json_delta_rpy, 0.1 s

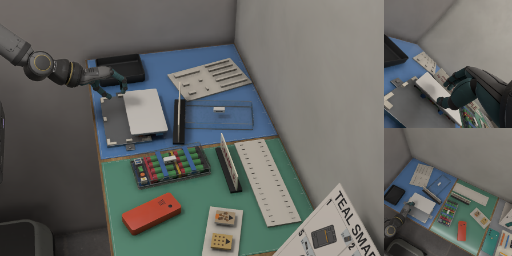R 501 -22 84, 45 2 -89, 89 1 45, 28, tips 13 19 105, 18 59 106, 4 60 105. Base. Camera 435 -1280 1043, 16 74 -66, 98 -21 1

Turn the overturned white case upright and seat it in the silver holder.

{"arm": {"position": {"x": 2.8, "y": -3.1, "z": -7.6}, "rotation": {"roll": -0.1, "pitch": -1.0, "yaw": 0.1}}}
